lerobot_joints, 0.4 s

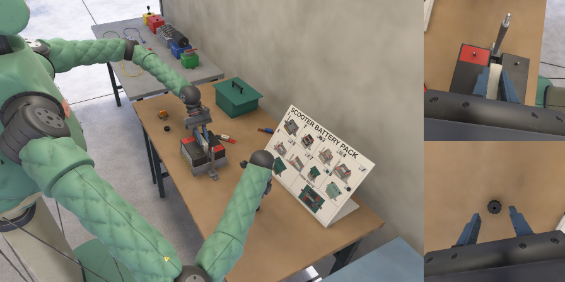R joints 42 59 -55 106 -114 89 -75, 704 -391 58, 0 0 -100, 90 43 0, 54. L joints 69 37 -89 116 -103 52 -14, 635 -61 128, 1 -58 -82, -100 0 -1, 21. Torso joints 810. Base. Camera 223 -990 1018, 33 68 -66, 90 -44 -1
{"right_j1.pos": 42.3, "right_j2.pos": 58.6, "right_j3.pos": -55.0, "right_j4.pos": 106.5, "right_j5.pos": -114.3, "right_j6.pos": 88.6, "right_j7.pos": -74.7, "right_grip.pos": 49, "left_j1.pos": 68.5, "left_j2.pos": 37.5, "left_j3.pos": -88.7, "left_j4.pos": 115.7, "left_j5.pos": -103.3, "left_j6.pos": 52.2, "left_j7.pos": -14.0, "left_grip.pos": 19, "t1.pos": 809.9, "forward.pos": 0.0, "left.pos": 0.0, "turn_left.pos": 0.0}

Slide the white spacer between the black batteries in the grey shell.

{"right_j1.pos": 42.3, "right_j2.pos": 58.6, "right_j3.pos": -54.9, "right_j4.pos": 106.5, "right_j5.pos": -114.2, "right_j6.pos": 88.6, "right_j7.pos": -74.7, "right_grip.pos": 49, "left_j1.pos": 68.5, "left_j2.pos": 37.3, "left_j3.pos": -89.7, "left_j4.pos": 115.2, "left_j5.pos": -103.7, "left_j6.pos": 51.3, "left_j7.pos": -14.2, "left_grip.pos": 0, "t1.pos": 808.7, "forward.pos": 0.0, "left.pos": 0.0, "turn_left.pos": 0.0}
